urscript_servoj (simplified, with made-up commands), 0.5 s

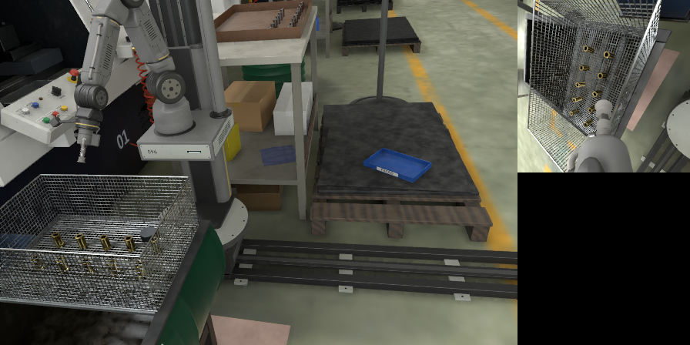R joints 48 7 29 137 -13 4 -125, 458 -135 697, 53 -15 -83, -76 -51 -40, 40. Torso joints 322. Base. Camera 1398 634 1246, -83 -20 -51, -18 98 -9
servoj([0.8386, 0.1203, 0.5095, 2.3853, -0.2319, 0.0690, -2.1883])
rq_move(0)
set_torso([0.322])
set_base([0.000, 0.000, 0.0000])

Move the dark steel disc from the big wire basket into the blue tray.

servoj([0.1896, 0.1867, 0.1152, 2.2452, -0.2403, 0.2291, -1.7055])
